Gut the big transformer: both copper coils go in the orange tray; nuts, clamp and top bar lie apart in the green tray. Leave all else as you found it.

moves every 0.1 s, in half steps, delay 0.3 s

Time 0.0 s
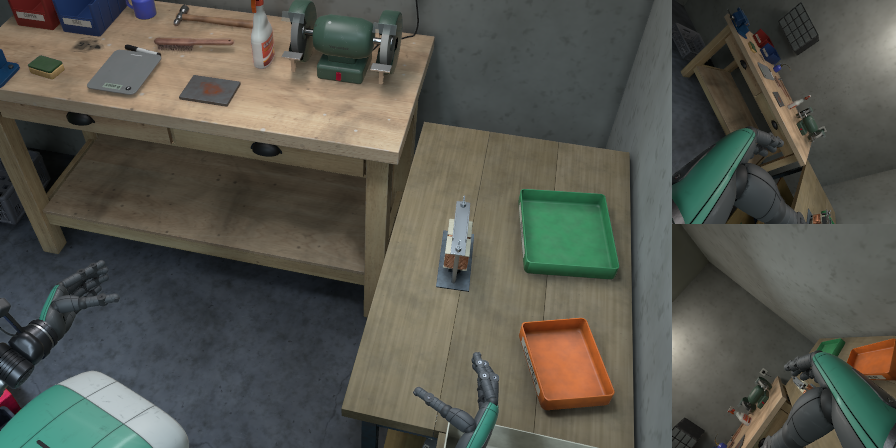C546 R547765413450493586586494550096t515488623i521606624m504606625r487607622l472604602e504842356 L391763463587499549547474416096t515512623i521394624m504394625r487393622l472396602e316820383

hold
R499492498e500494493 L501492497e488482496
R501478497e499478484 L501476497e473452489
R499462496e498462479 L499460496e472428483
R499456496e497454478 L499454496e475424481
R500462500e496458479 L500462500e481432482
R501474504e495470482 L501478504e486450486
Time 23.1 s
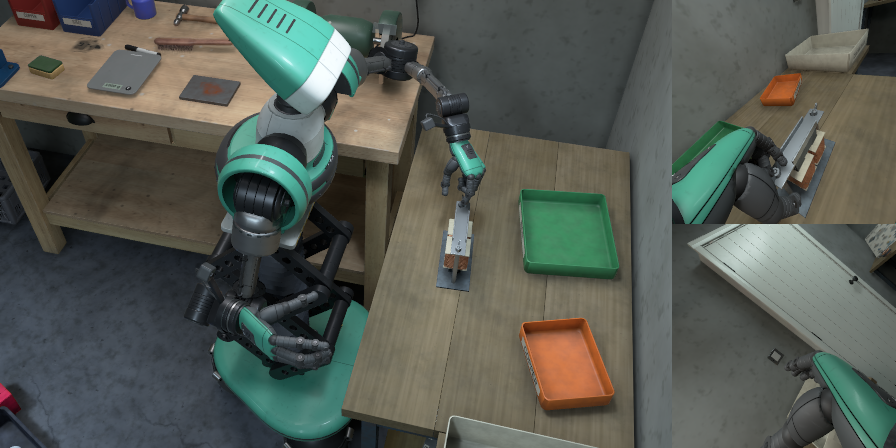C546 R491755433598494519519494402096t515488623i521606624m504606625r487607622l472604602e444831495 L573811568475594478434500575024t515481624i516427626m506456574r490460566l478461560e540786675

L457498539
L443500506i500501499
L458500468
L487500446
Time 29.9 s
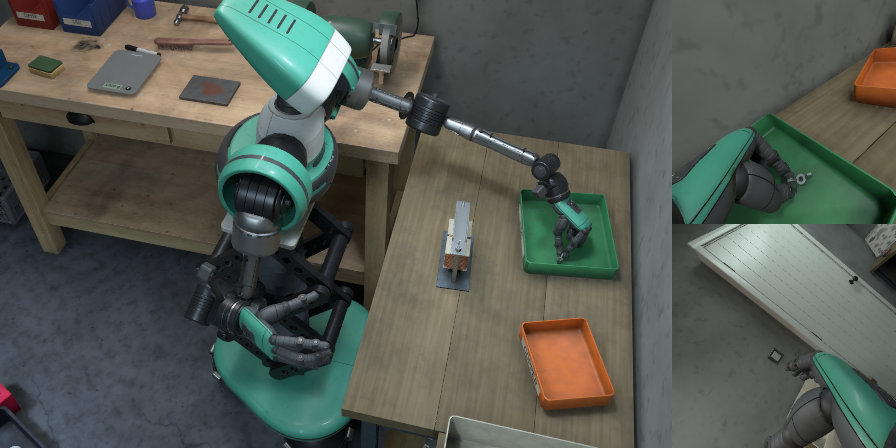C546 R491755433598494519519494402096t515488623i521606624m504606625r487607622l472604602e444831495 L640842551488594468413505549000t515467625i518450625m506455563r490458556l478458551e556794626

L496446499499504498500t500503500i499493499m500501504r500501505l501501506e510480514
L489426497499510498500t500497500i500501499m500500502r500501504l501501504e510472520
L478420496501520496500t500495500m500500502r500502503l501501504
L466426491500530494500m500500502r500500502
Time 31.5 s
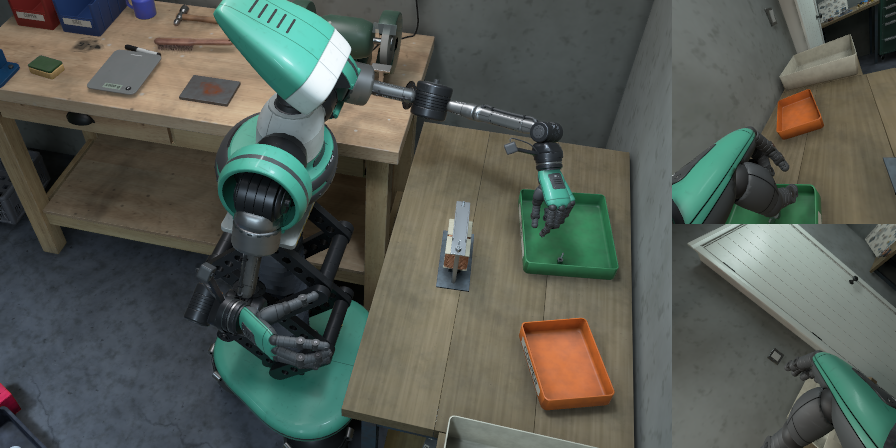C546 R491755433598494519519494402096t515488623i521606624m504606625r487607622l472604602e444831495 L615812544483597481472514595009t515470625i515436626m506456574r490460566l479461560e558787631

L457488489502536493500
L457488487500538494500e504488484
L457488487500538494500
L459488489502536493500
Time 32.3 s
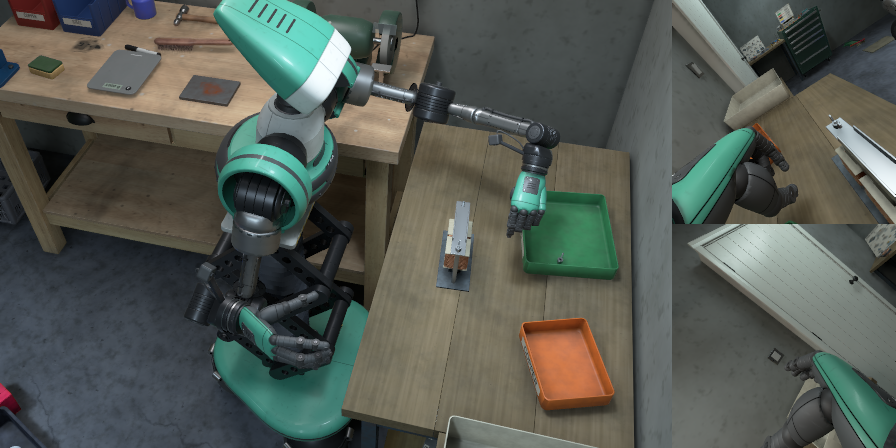C546 R491755433598494519519494402096t515488623i521606624m504606625r487607622l472604602e444831495 L597807539487599491527512596009t515470625i515436626m506456574r490460566l479461560e559784625

L457488489502536493500
L455488488500536494500
L455488488500536494500
L457488489502536493500e500484477
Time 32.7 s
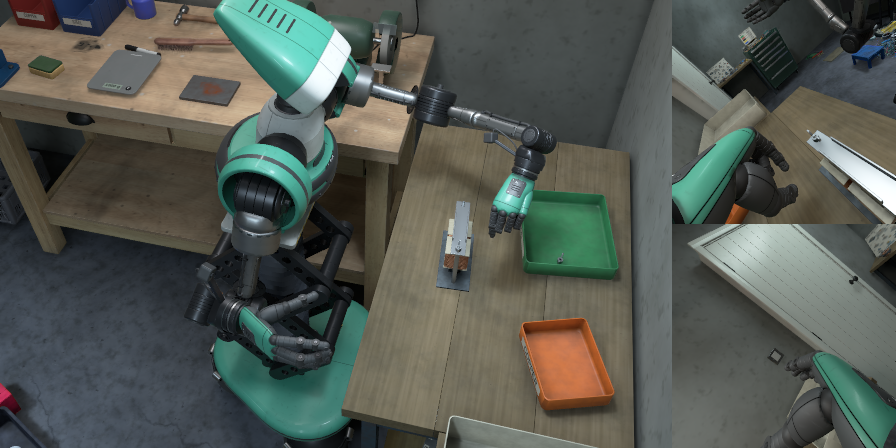C546 R491755433598494519519494402096t515488623i521606624m504606625r487607622l472604602e444831495 L587805537491599495552509585009t515470625i515436626m506456574r490460566l479461560e559783620

L457488489502536493500e503474481
L457488487500536494500e503472482
L457494489500536494500e503476481
L460502491502534493500e501480481
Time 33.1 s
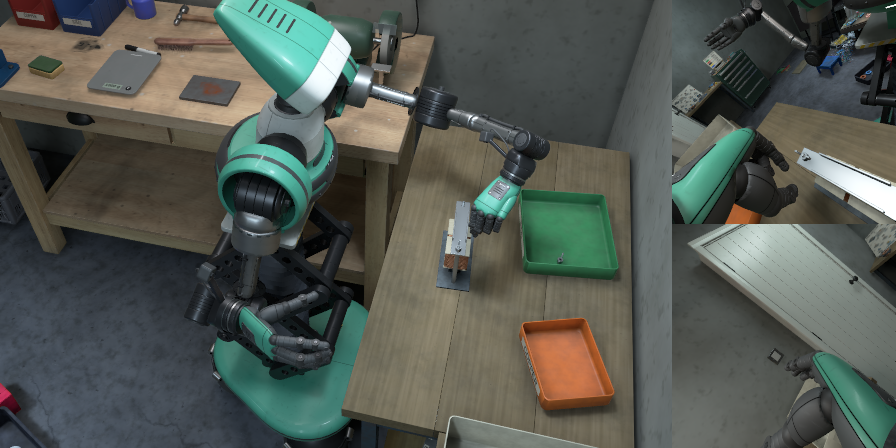C546 R491755433598494519519494402096t515488623i521606624m504606625r487607622l472604602e444831495 L578802534495600498574505567009t515470625i515436626m506456574r490460566l479461560e559779616

L471514492501526496500e499492488
L482522497499514498500
L494516500
L500506500
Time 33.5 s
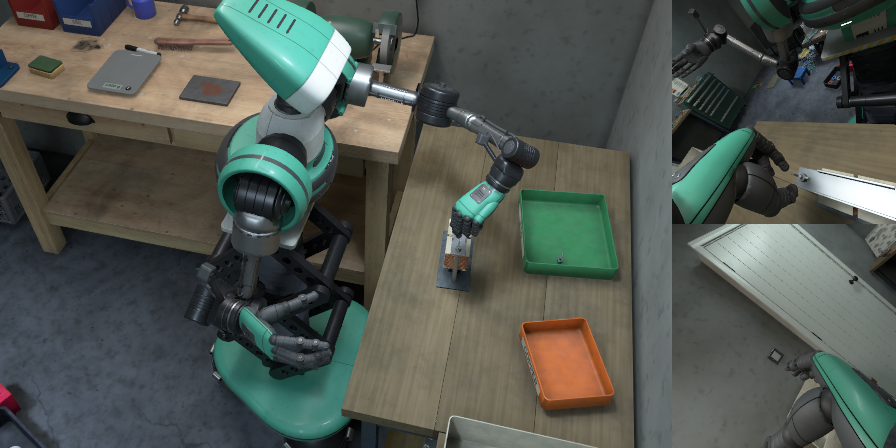C546 R491755433598494519519494402096t515488623i521606624m504606625r487607622l472604602e444831495 L570803532500600499588500548009t515470625i515436626m506456574r490460566l479461560e559775612

L500500500
hold
L500500500
L500512500
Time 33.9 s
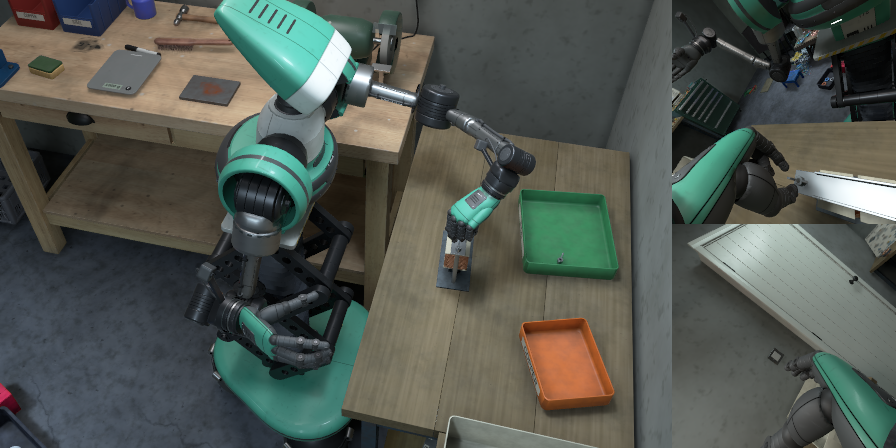C546 R491755433598494519519494402096t515488623i521606624m504606625r487607622l472604602e444831495 L569805532500600499589500546009t515470625i515436626m506456574r490460566l479461560e559777612

L498526501502498499500
L498532501
L500530500500492500500
L500518500500470500500
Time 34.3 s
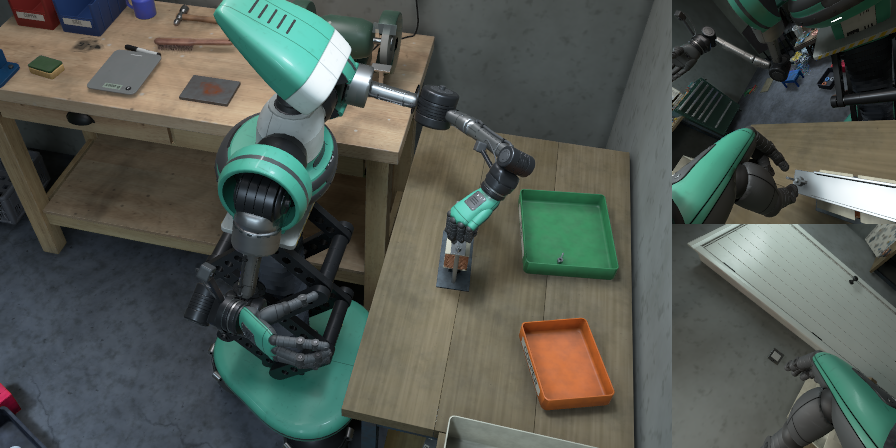C546 R491755433598494519519494402096t515488623i521606624m504606625r487607622l472604602e444831495 L569808532500600499589500546009t515470625i515436626m506456574r490460566l479461560e559778612

L498506501500448500500
L498498501498438501500e505512561
L501498502498438501500
L501498502500444500500
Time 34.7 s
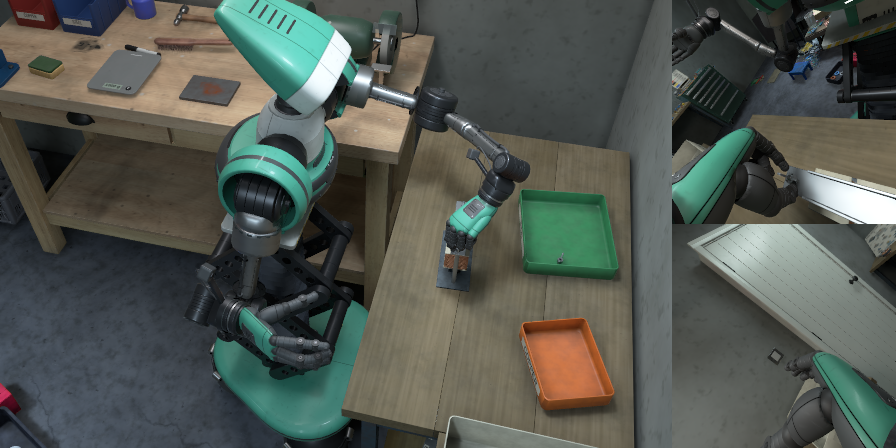C546 R491755433598494519519494402096t515488623i521606624m504606625r487607622l472604602e444831495 L569812531500600500577500564009t515470625i515436626m506456574r490460566l479461560e559782618

L498500501500448500500i500501500
L499500498498450501500
L500500500498450501500t501500500
L500500500500444500500
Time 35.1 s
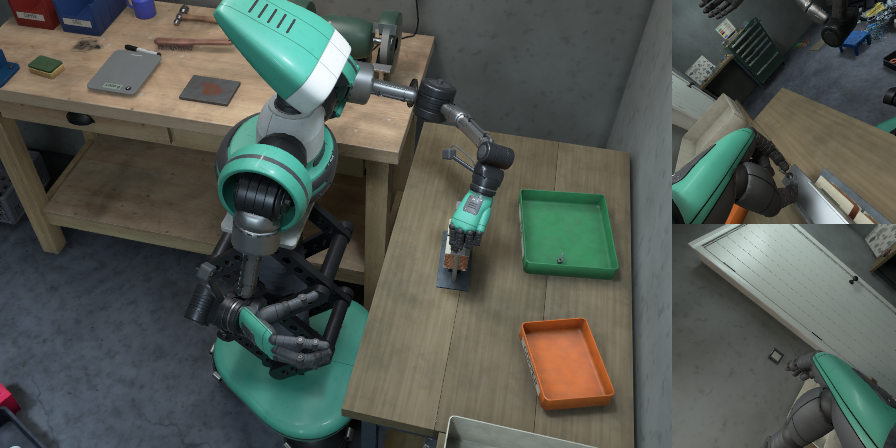C546 R491755433598494519519494402096t515488623i521606624m504606625r487607622l472604602e444831495 L569812532500600500543500590009t514470625i515436626m506456574r490460566l479461560e559783629

L500500500500436500500
L500498500500420500500i500501499
L498498501500408500500
L500498500500402500500e504486491
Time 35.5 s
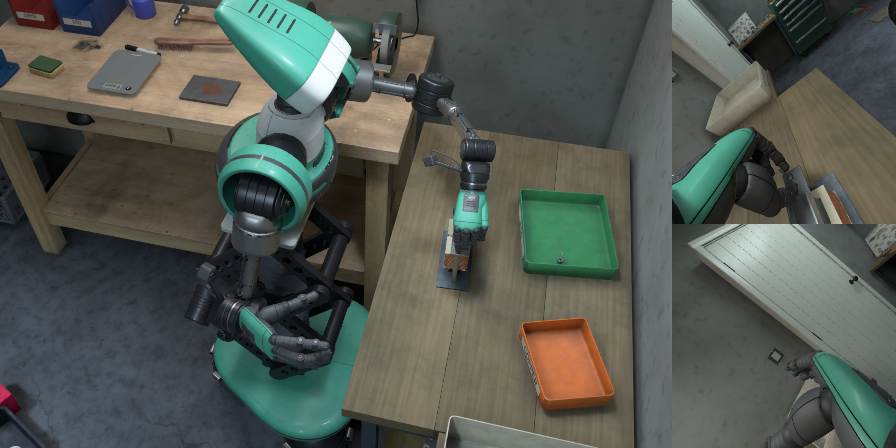C546 R491755433598494519519494402096t515488623i521606624m504606625r487607622l472604602e444831495 L569812532500600500502500600009t515470625i515436626m506456574r490460566l479461560e559783636

L500498500498402501500
L502498499498410501500
L500500500500424500500
L500498500500454500500
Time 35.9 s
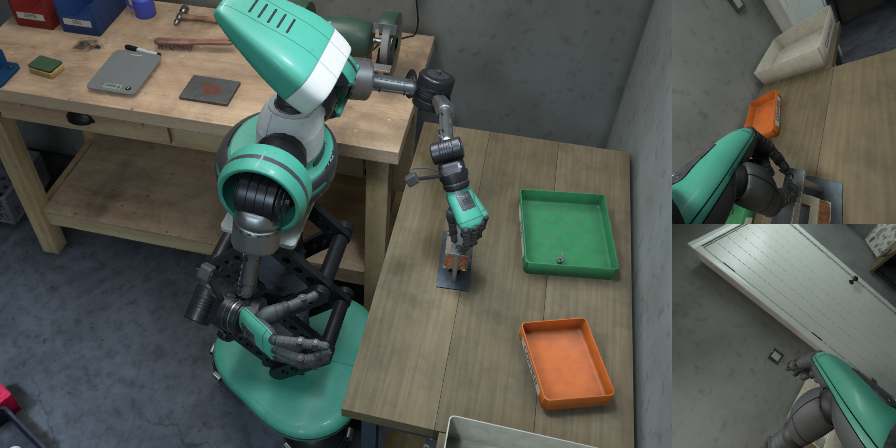C546 R491755433598494519519494402096t515488623i521606624m504606625r487607622l472604602e444831495 L569812532500600500437500578008t515470625i515436625m506456574r490460566l479461560e559781634

hold
L500500500502498499500
Li500500501
L500500500500500500500
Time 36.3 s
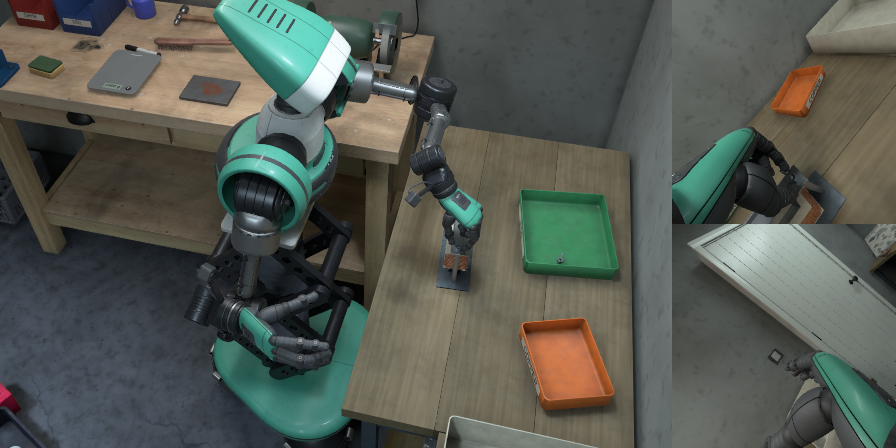C546 R491755433598494519519494402096t515488623i521606624m504606625r487607622l472604602e444831495 L569812531500600499414500551008t515470625i515437625m506456574r490460566l479461560e560782628

L499500502498500501500t500503500i500497501
L492498508488496508500t500509500i500490500
L485498519475494515500t500510500i500488500
L490498538470494519500i500492499e489526578
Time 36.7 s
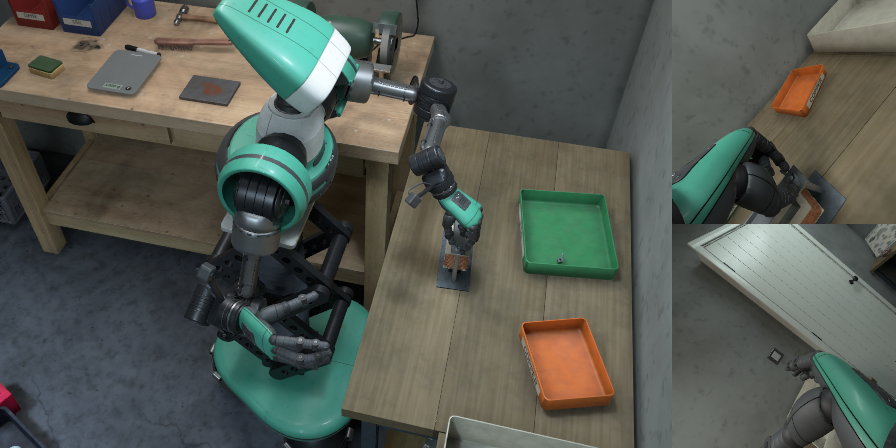C546 R491755433598494519519494402096t515488623i521606624m504606625r487607622l472604602e444831495 L569812532500600499414500551009t515470625i515436626m506456574r490460566l479461560e560782627

L494500552468492517500e481524595
L472500541468492517500
L447500517468492517500i499501500
L453502480467492516500i499502500
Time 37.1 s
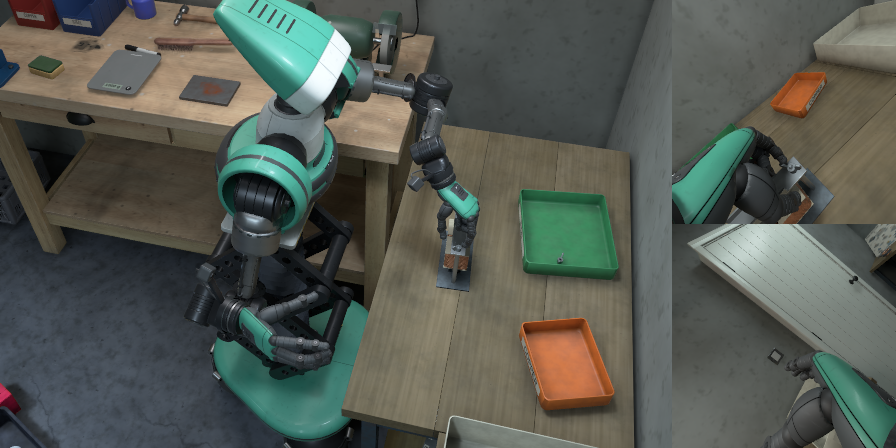C546 R491755433598494519519494402096t515488623i521606624m504606625r487607622l472604602e444831495 L566812538489597479411500546025t515480625i516424625m506456574r490460566l479461560e557787642

L478502452469492515500i500502500
L519502451473494514500i500502500
L551502469478496510500
L558502507487498506500
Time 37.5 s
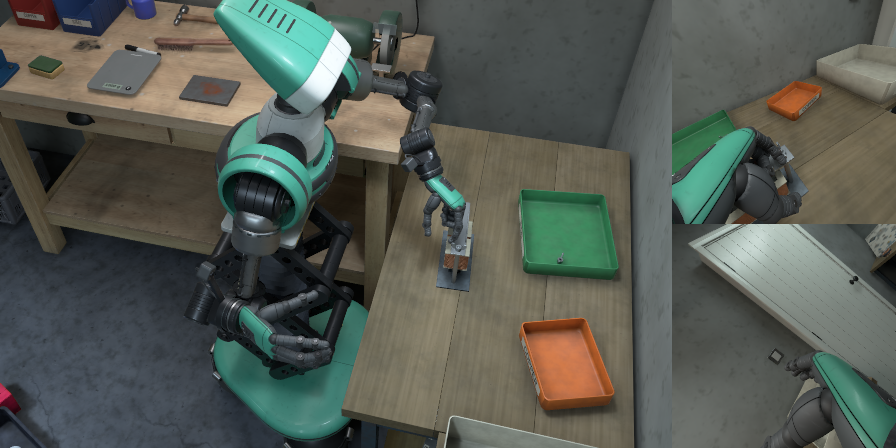C546 R491755434598493519519494402096t515488623i521606624m504606625r487607622l472604602e444831495 L558812534480587455409500540025t515480625i514425625m506456574r490460566l479461560e552795648

L542500540i500498500e488488547
L503498555e485486556
L464498548e481494549
L444500516e492506515
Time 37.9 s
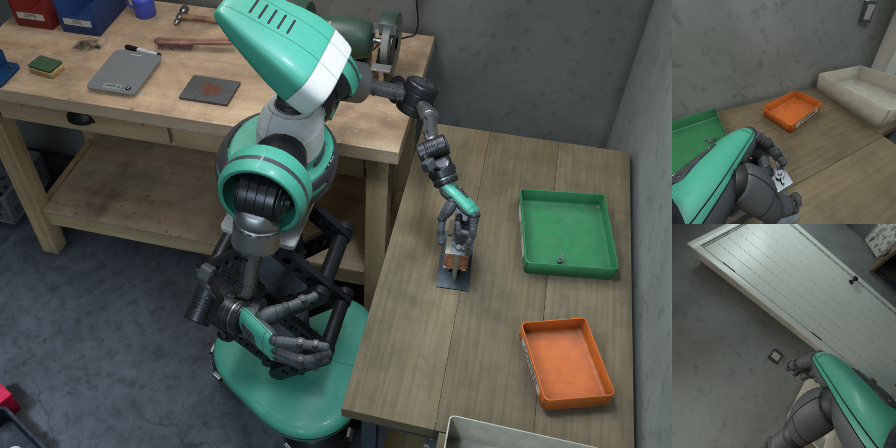C546 R491755433598494519519494402096t515488623i521606624m504606625r487607622l472604602e444831495 L568812534477581446408500539024t515481625i515427625m506456574r490460566l479461560e550796652

L447498480e506512476
L476500451e516514448
L515498442e519506443
L547500466e512496470
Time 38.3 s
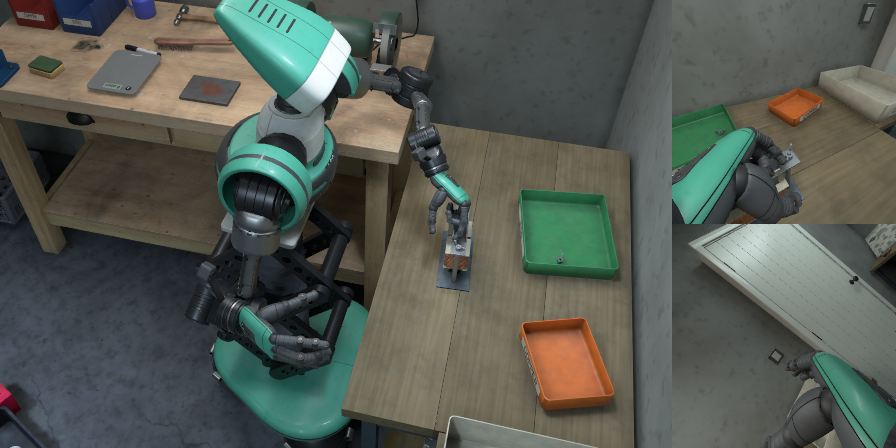C546 R491755434598494519519494402096t515488623i521606624m504606625r487607622l472604602e444831495 L558812538477581446408500538025t515481625i515425625m506456574r490460566l479461560e549797656

L559500502e503490503
L540500539i500498501e492488538
L507500556
L469498546
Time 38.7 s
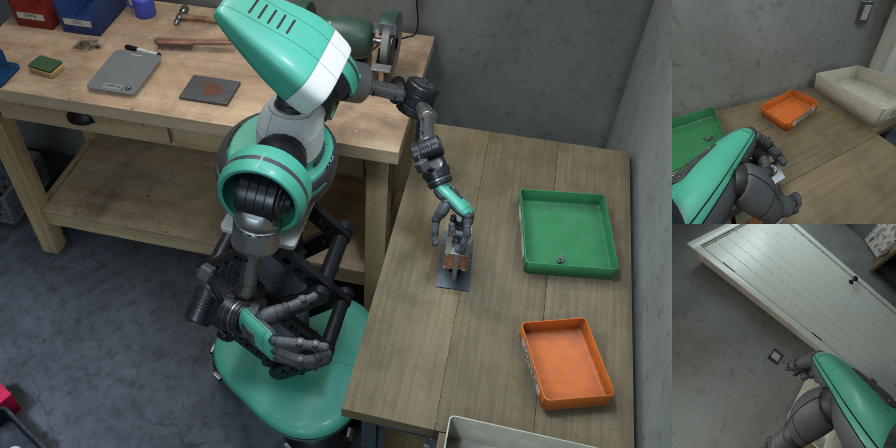C546 R491755433598494519519494402096t515488623i521606624m504606625r487607622l472604602e444831495 L566811531477581446408500539024t515481625i515427625m506456574r490460566l479461560e551796649

L443498520
L447498482
L470500452500500500500
L512500447i500502499
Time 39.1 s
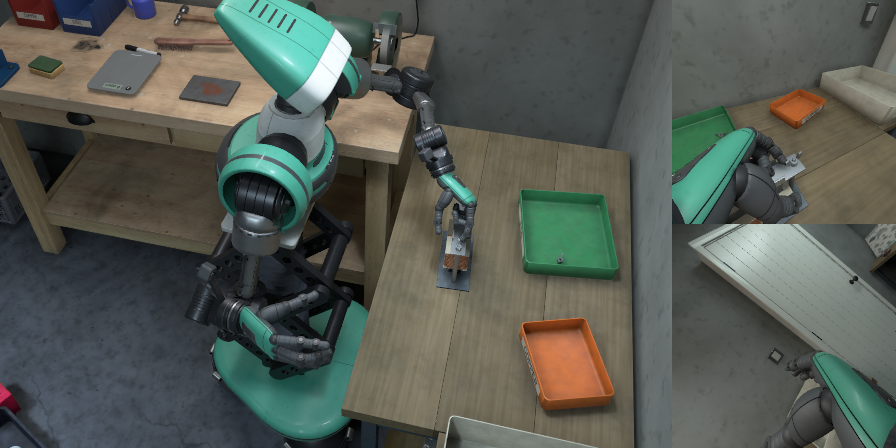C546 R491755434598494519519494402096t515488623i521606624m504606625r487607622l472604602e444831495 L561811540477581446408500538025t515480625i515424626m506456574r490460566l479461560e548796658

L545500460
L556498499e507484502
L547500535
L511498553
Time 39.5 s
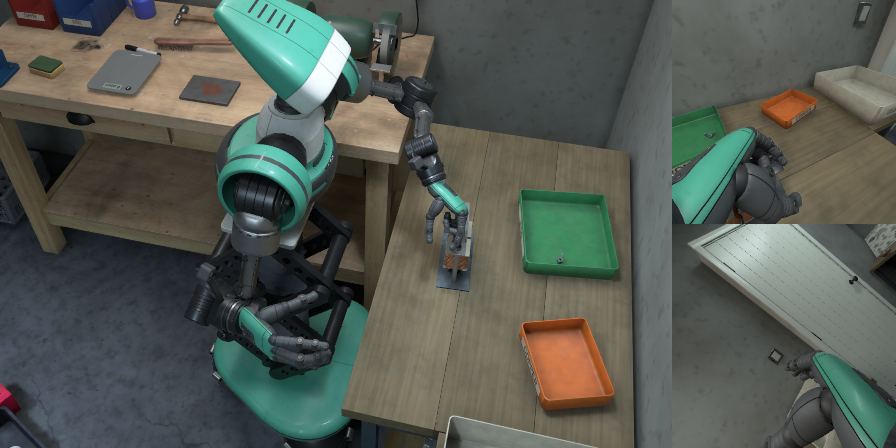C546 R491755433598494519519494402096t515488623i521606624m504606625r487607622l472604602e444831495 L562811530477581446408500539023t515480625i515428625m506456574r490460566l479461560e551798648

L471498552i500499500
L446498523
L442500487
L469500455
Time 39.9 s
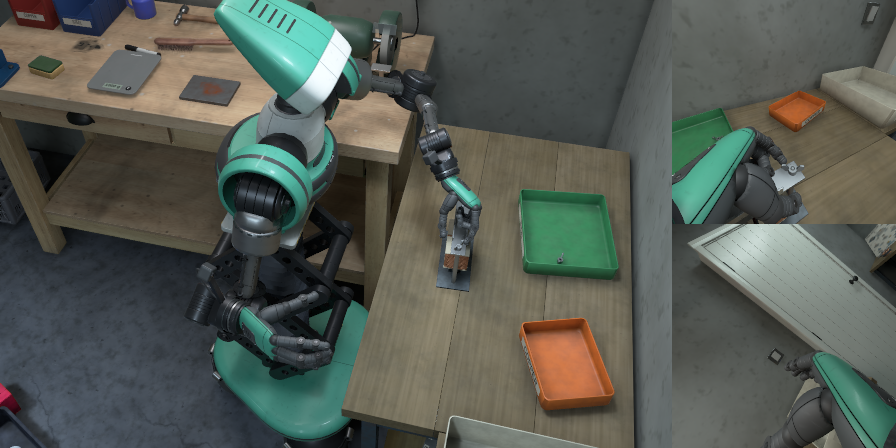C546 R491755434598494519519494402096t515488623i521606624m504606625r487607622l472604602e444831495 L565811539477581446408500538025t515480625i515425625m506456574r490460566l479461560e548795657

L507500442
L543500461e517494464
L558498492e509486495
L539498528e497488528
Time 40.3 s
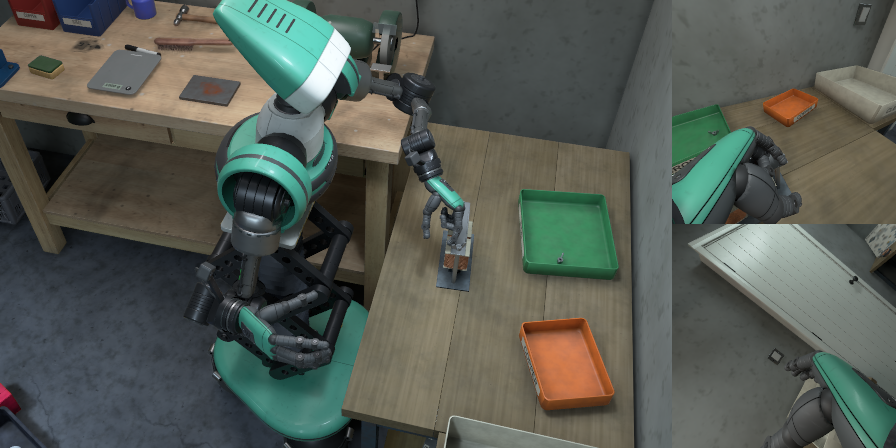C546 R491755433598494519519494402096t515488623i521606624m504606625r487607622l472604602e444831495 L559811532477581446408500538024t515481625i515425625m506456574r490460566l479461560e550798650

L509498547e486490547
L495498535
L497498513
hold
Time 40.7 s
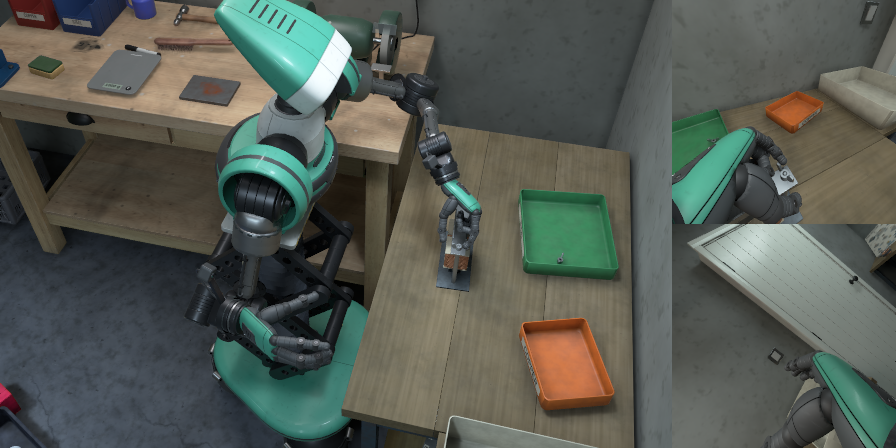C546 R491755433598494519519494402096t515488623i521606624m504606625r487607622l472604602e444831495 L567811536477581446408500538024t515481625i515425625m506456574r490460566l479461560e550796654

hold
L519500493t500497500i500502501
L532500487t500495500i500504501
L524500489t500495500i500505500
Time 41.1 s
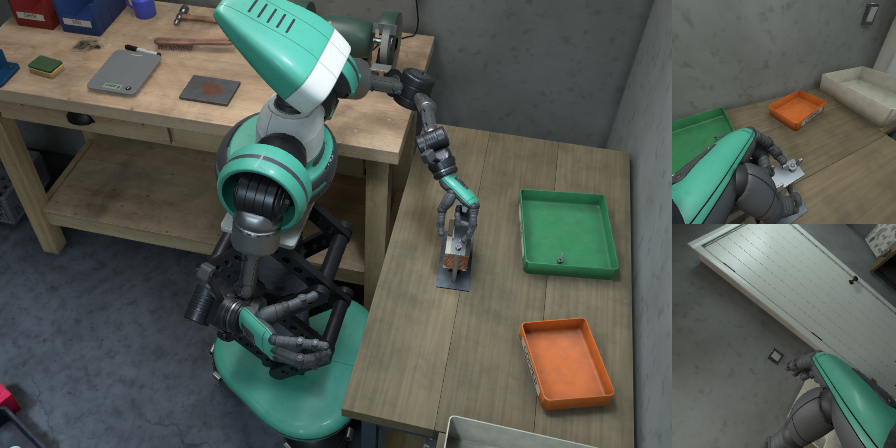C546 R491755433598494519519494402096t515488623i521606624m504606625r487607622l472604602e444831495 L566811537477581446408500538024t515481625i515425625m506456574r490460566l479461560e549795656

Lt500495500i500507500
L500502500t500495500i500507500
Lt500495500i500506500
Lt499495500i500507500
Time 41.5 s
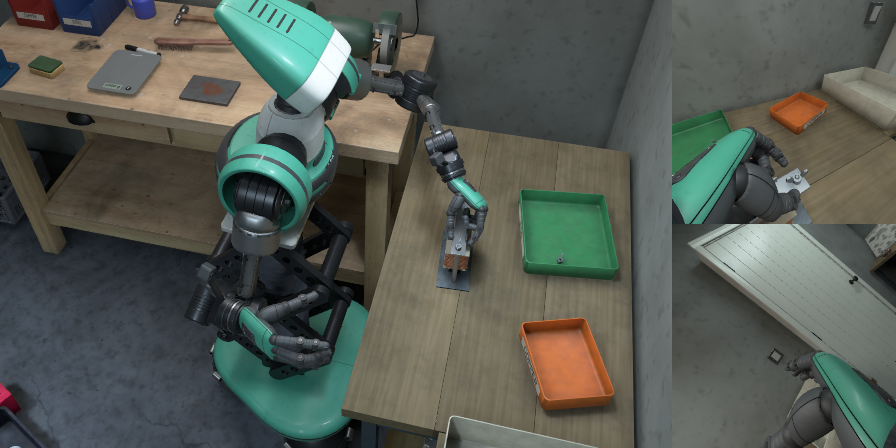C546 R491755433598494519519494402096t515488623i521606624m504606625r487607622l472604602e444831495 L571811535477581446408500539016t515475625i515431626m506456574r490460566l479461560e550795653

Lt499496500i500507500
Lt500496500i501507500
Lt500495500i501507500
Lt500495500i501507500
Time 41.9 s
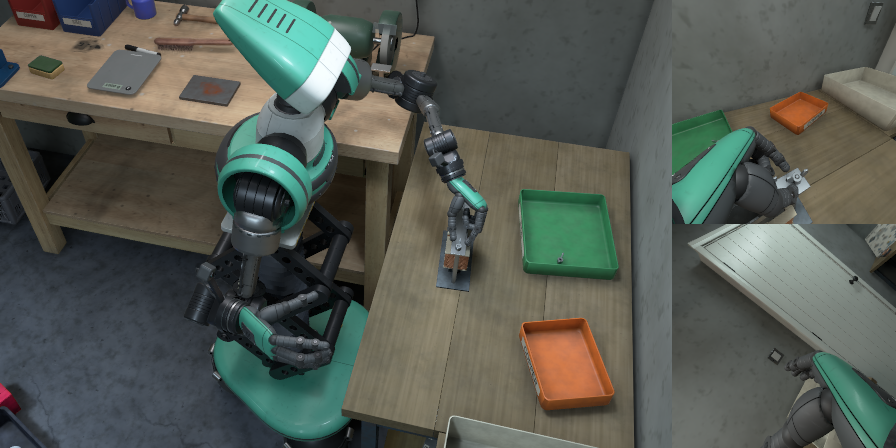C546 R491755433598494519519494402096t515488623i521606624m504606625r487607622l472604602e444831495 L571811535477581446408500538006t515469625i515439626m506456574r490460566l479461560e550795653

Lt500495500i501506499
Lt500495500
Lt500498500
Lt501495498i501506498m500500499
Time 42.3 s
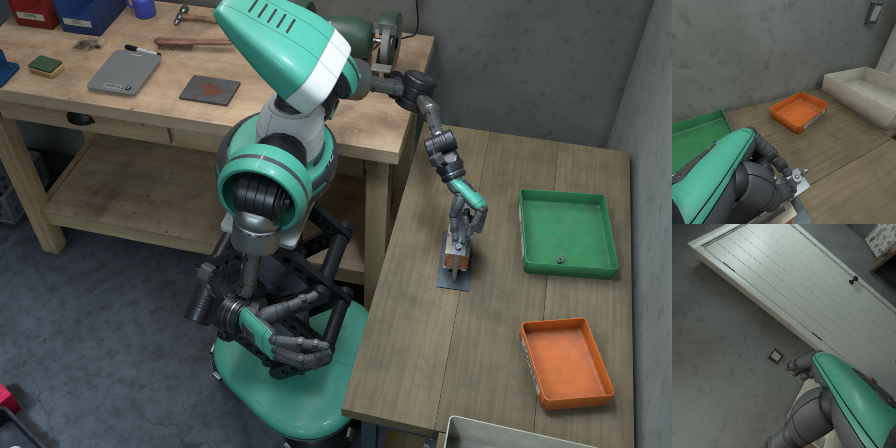C546 R491755433598494519519494402096t515488623i521606624m504606625r487607622l472604602e444831495 L571811535477581446408500538000t515464625i517447626m506456574r490460566l479461560e550795653

Lt501491496i502511496m500500497r500499498l500500498
Lt501489496i502513495r500500497l501500497
Lm500500497r500500497
L498500501502496499500m500500497r500500497l501499497
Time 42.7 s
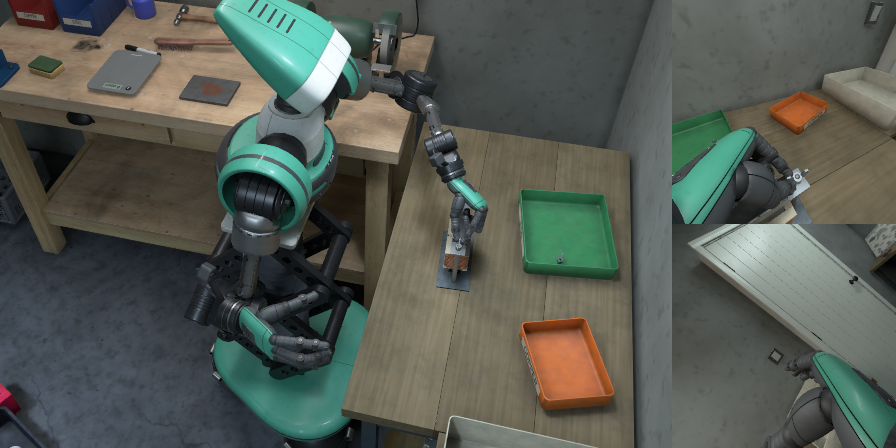C546 R491755433598494519519494402096t515488623i521606624m504606625r487607622l472604602e444831495 L571812535477581446408500538000t515462624i517448626m506456573r490460565l479461559e550795653

L496498501502484499500m500500497r500500497
L494496502500474500500m500500497r500500497l500500498
L494490502498480501500m500500497r500500497l500500498
L497482503
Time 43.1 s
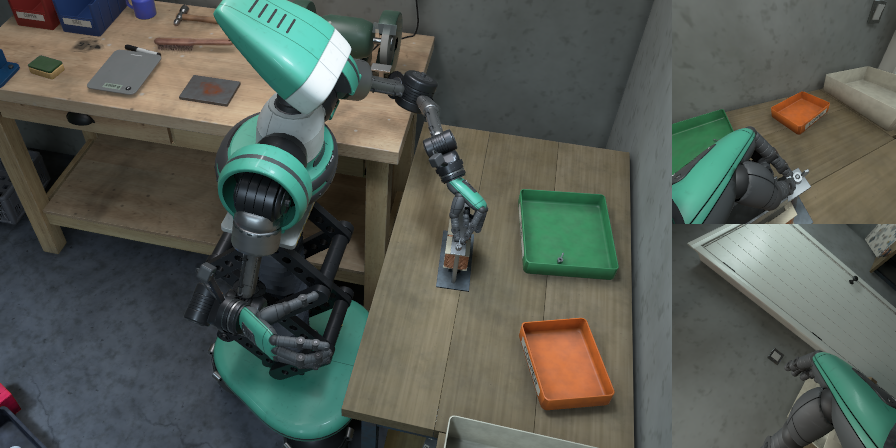C546 R491755433598494519519494402096t515488623i521606624m504606625r487607622l472604602e444831495 L571812535480581445406500534000t515462624i517448625m506456569r490460561l479460555e550796652

L501472502m500500497r500499498l500499498
L507466502
L533468514
L561478524m500499498r500499499l500499499
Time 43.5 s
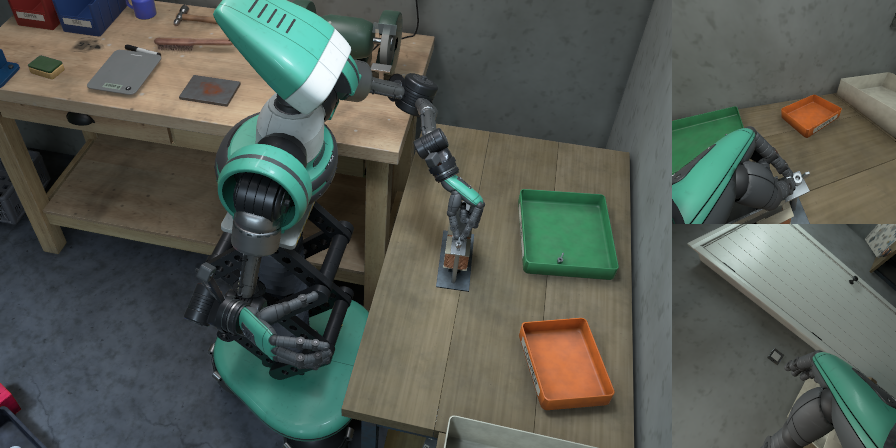C546 R491755433598494519519494402096t515488623i521606624m504606625r487607622l472604602e444831495 L570808536485581443403500525000t514462624i517449625m507456566r490460558l479460553e551796651

L580502534e498482530
L587524538
L590536539t503490497r499499499l500499499
L589536537
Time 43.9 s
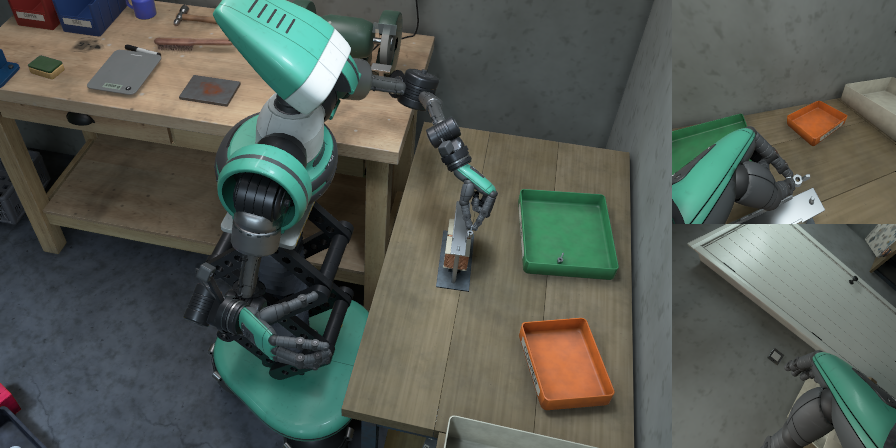C546 R491755433598494519519494402096t515488623i521606624m504606625r487607622l472604602e444831495 L581804540485581443403500525000t514462624i517449625m507455563r490459557l478459552e551792654

L589536537
L589536537
L587536538
L587536538
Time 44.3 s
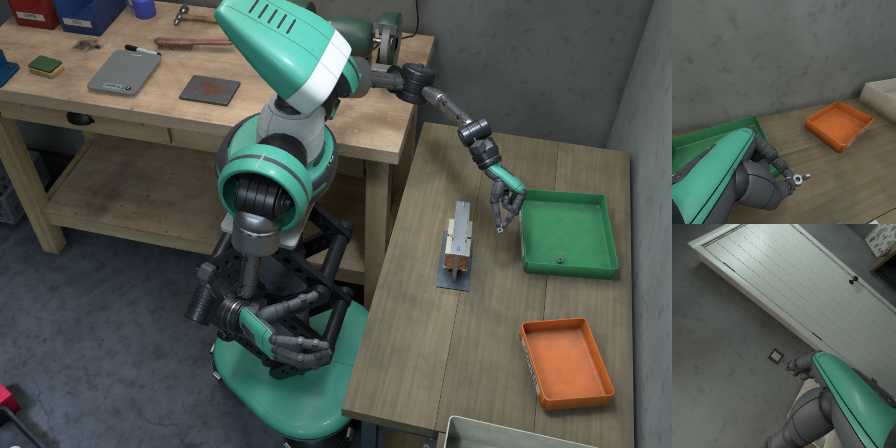C546 R491755433598494519519494402096t515488623i521606624m504606625r487607622l472604602e444831495 L601812548485581443403500526000t515462624i517449625m507455563r490458556l478458551e550792658

L585544536
L578552534
L561570526e504510478
L545580519501498498500
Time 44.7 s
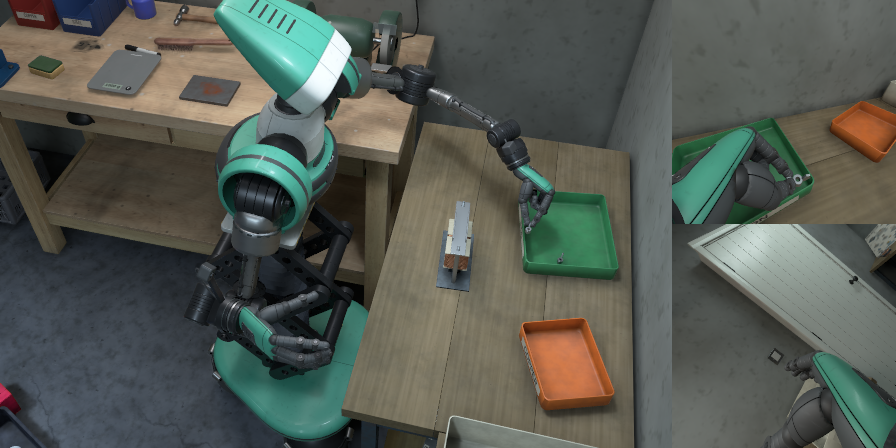C546 R491755433598494519519494402096t515488623i521606624m504606625r487607622l472604602e444831495 L620820557485581443403500525000t515462624i517449625m507455563r490458556l478458551e550793656

L524574510
L509560502
L502540499
L500520500
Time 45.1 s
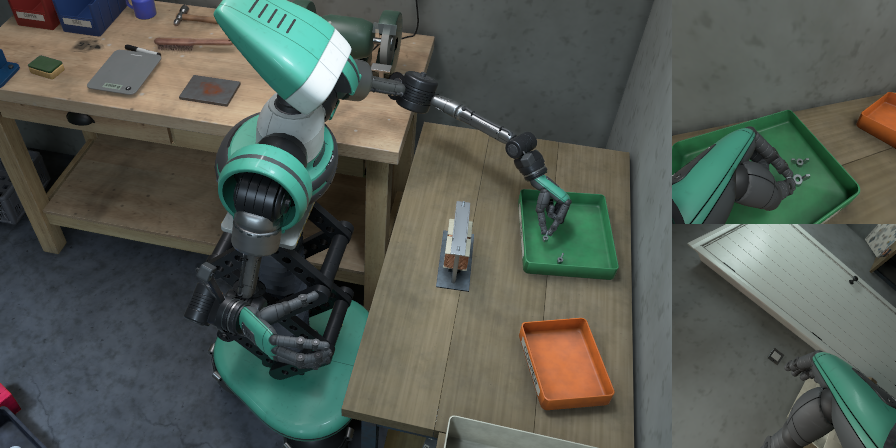C546 R491755433598494519519494402096t515488623i521606624m504606625r487607622l472604602e444831495 L630836561486581443403500525000t515462624i517449625m507455563r490458556l478458551e550796651

L498508501
hold
hold
hold
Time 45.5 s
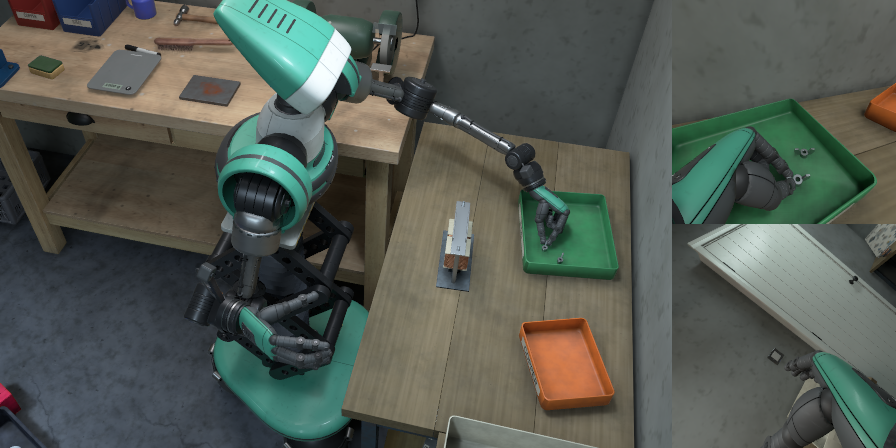C546 R491755433598494519519494402096t515488623i521606624m504606625r487607622l472604602e444831495 L631842561486581443403501525000t515462624i517449625m507455563r490458556l478458551e550798650

L500500500t502495498i501506498
Lt501500500i500501500
L500500500t500501500i500499500
Lt500502500i500499500
Lt500502500i500498500
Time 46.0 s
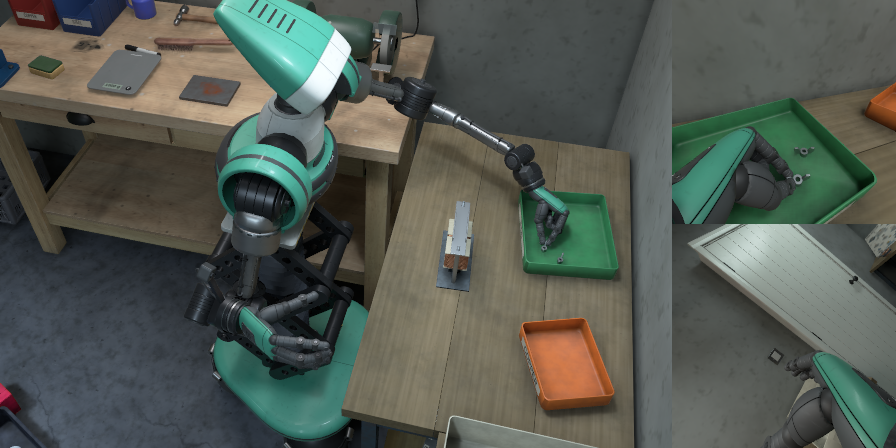C546 R491755433598494519519494402096t515488623i521606624m504606625r487607622l472604602e444831495 L631842561486581443403501525000t515462624i517448626m507455563r490458556l478458551e550799650

L500496500t500502500i500497500
L500486500t500508500i498490500m500501504r500500503l501502502
L500474500t500513500i498485500m500501507r500501504l500501502
L496452499t500517500i498481500m500500505r501503504l500501504
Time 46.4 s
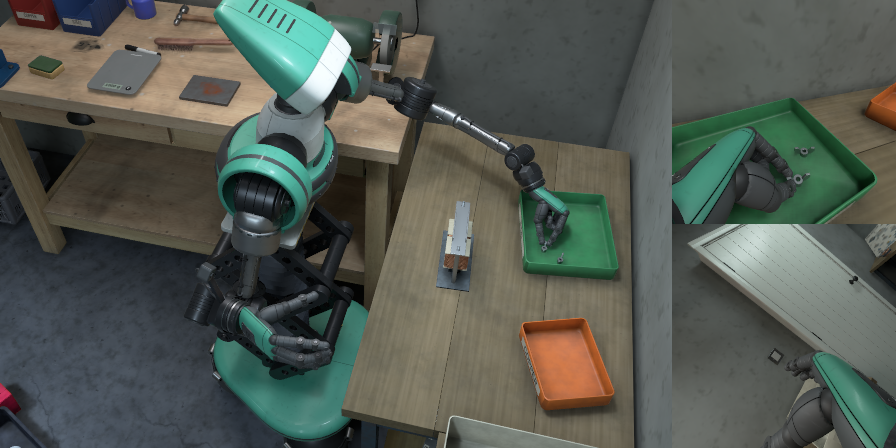C546 R491755433598494519519494402096t515488623i521606624m504606625r487607622l472604602e444831495 L631842561486581443403501525000t515465624i517446626m507455563r490458556l478458551e550799650

L489432499t500518500i499481500m500500502r500501505l500501503
L474418497t500515500i500484500m500500502l501502504
L457416495500498500500t500508500m500501505r500499503l501502503e501470533
L437422491500496500500r500500502l501501504
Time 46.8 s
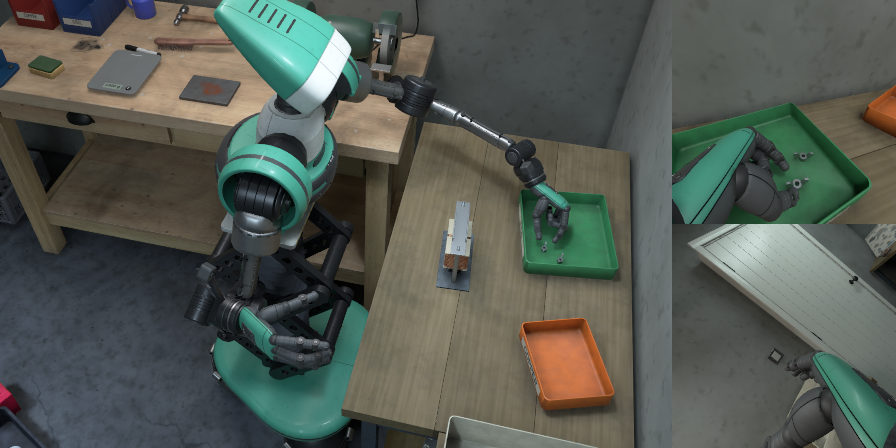C546 R491755433598494519519494402096t515488623i521606624m504606625r487607622l472604602e444831495 L630834561486581443403501524022t515480624i515429626m507456569r490460560l478459554e550796652

L421436487r500500502l500500502
L411452486500498500500
L404464485502496499500r500500501l500500501
L400468485502496499500
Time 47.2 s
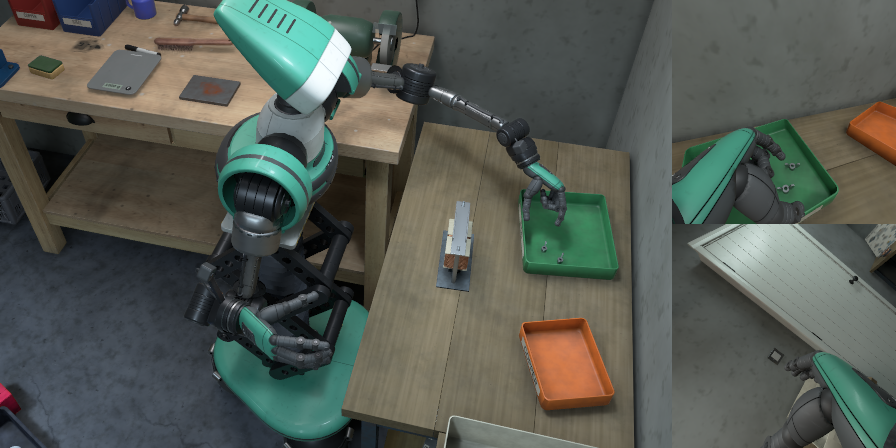C546 R491755433598494519519494402096t515488623i521606624m504606625r487607622l472604602e444831495 L619817559488581443403501522039t515490624i515416626m507457573r490459564l479461559e549791660

L400468485500496500500
L402470484500496500500e495494512
L401472482500498500500
L404476483500498500500
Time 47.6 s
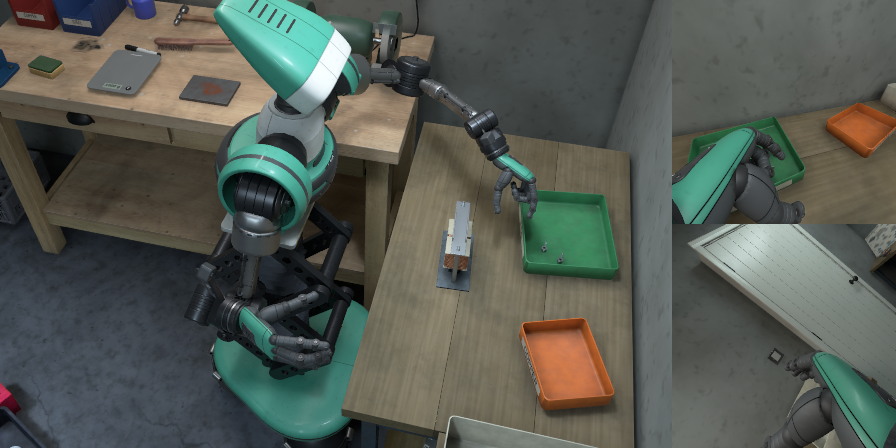C546 R491755433598494519519494402096t515488623i521606624m504606625r487607622l472604602e444831495 L599809556491582443402502519039t515490624i515416626m507457574r490459566l479461560e546790665

L413484485500496500500
L443504491
L474520495
L491518498
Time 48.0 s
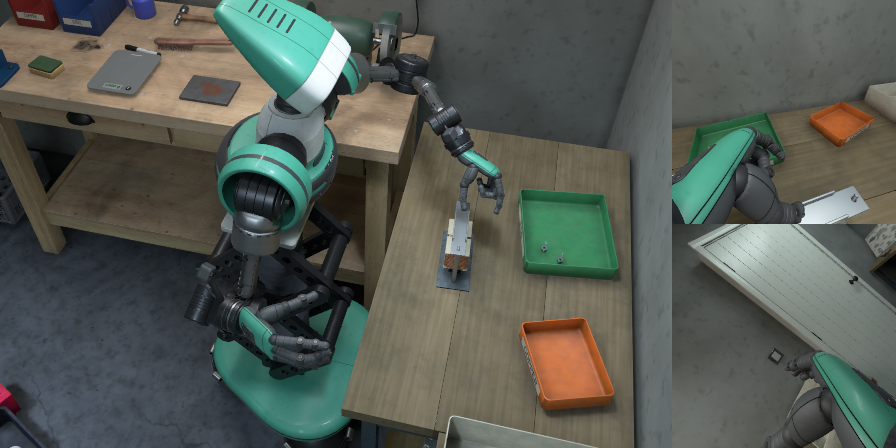C546 R491755433598494519519494402096t515488623i521606624m504606625r487607622l472604602e444831495 L578804553493582443401503516039t515490624i515416626m507457574r490459566l479461560e546791665

hold
hold
hold
L499520496t500495500i500504500
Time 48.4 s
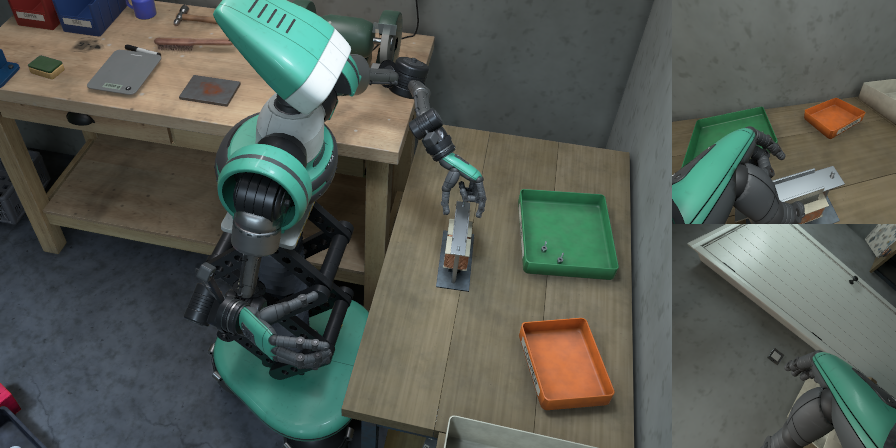C546 R491755433598494519519494402096t515488623i521606624m504606625r487607622l472604602e444831495 L573806552493582443401503515039t515490624i515416626m507457574r490459566l479461560e546792665

L498538494t500489500i500510500
L498540494t500489500i500511500
L499528498t500490500i500512500e496506501
L500514500t500491500i500507500e499500502
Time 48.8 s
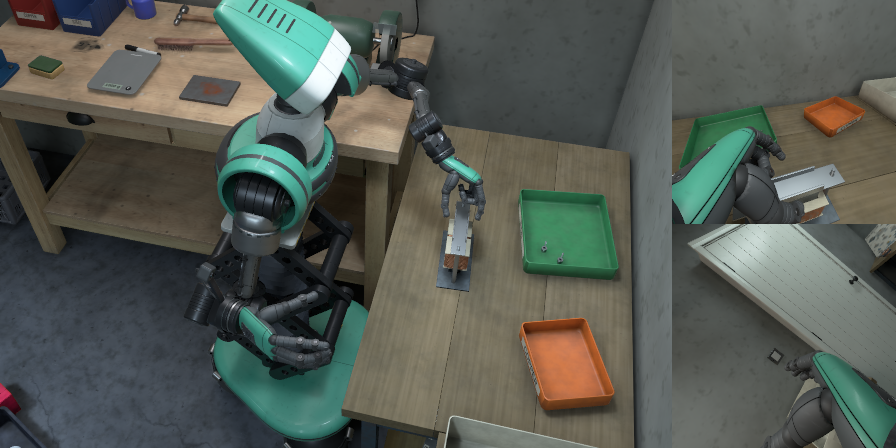C546 R491755433598494519519494402096t515488623i521606624m504606625r487607622l472604602e444831495 L572810551493582443401503516032t515486624i515420626m507457574r490459566l479461560e545794665

Lt500496500i500507500e500498500
L500500500t501500500i500501500
Lt501493498i501511497r500500499l500499499
Lt501484496i502519495m500500497r500500497l501500497
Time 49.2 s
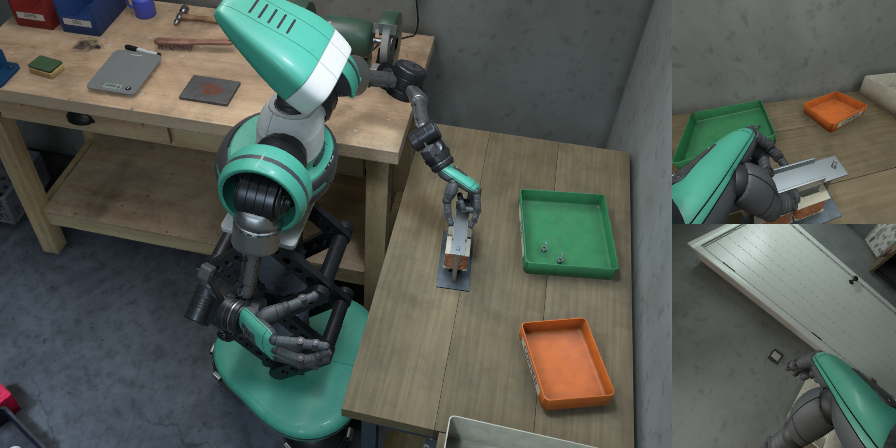C546 R491755433598494519519494402096t515488623i521606624m504606625r487607622l472604602e444831495 L572814551493582443401503516018t515476625i515430626m507457574r490459566l479461560e544795665

Lt502477493i504524492l501500497
Li504523492m500500497r500500497l501499497
Lt502477493i504524492m500500497r500500497l501499497
Lm500500497
Lm500500497r500500497l500500498
